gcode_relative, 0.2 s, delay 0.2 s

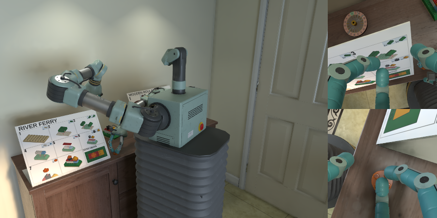R 440 23 26, -4 52 -86, 88 -39 -28, 31, tips 0 -49 147, 10 6 146, -9 5 146. L 525 109 326, 49 -11 -87, -8 -99 8, 31, tips 0 48 147, 10 -6 146, -9 -5 147. Base. Camera -529 969 728, 52 -79 -32, -83 -55 1

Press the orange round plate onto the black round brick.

T1 G91 G1 X3.1 Y-16.3 Z0.2 A0.0 B0.0 C0.0 S34.6
T1 M100 (middle) -4.6 2.6 1.3
T2 G91 G1 X0.0 Y0.0 Z0.0 A0.0 B0.0 C0.0 S30.5
